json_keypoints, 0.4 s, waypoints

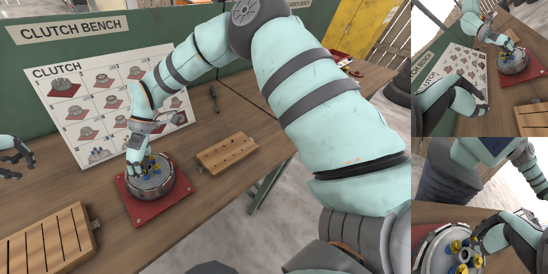R 435 -44 129, 0 1 -100, -70 72 0, 9, tips 13 28 104, 20 49 106, 5 51 107. L 478 175 221, 0 -1 -100, -61 79 -1, 5, tips 13 -27 105, 13 -52 106, 6 -37 62. Base. Head -29 41. Camera 119 -41 550, 60 -37 -71, -48 -87 5
{"right": {"points": [435.1, -44.9, 248.8, 445.5, -54.8, 128.7, 425.1, -33.7, 128.8], "thumb": [12.6, 27.8, 104.2], "index": [19.9, 49.0, 105.8], "middle": [5.3, 50.6, 106.7]}, "left": {"points": [478.0, 176.3, 341.3, 470.6, 185.1, 221.2, 485.6, 165.7, 221.3], "thumb": [12.8, -27.1, 104.5], "index": [12.8, -51.9, 105.7], "middle": [5.6, -36.5, 62.1]}, "base": [0.0, 0.0, 0.000], "head": [-0.509, 0.708]}

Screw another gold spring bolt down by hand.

{"right": {"points": [435.8, -44.3, 247.1, 443.8, -49.6, 127.0, 427.2, -38.3, 127.1], "thumb": [13.7, 38.0, 101.2], "index": [18.8, 42.6, 103.3], "middle": [5.3, 43.6, 103.7]}, "left": {"points": [477.4, 176.6, 341.4, 469.4, 186.0, 221.3, 485.3, 165.5, 221.5], "thumb": [12.8, -27.5, 104.6], "index": [12.5, -52.4, 105.6], "middle": [5.5, -36.5, 61.9]}, "base": [-0.2, 0.1, 0.000]}
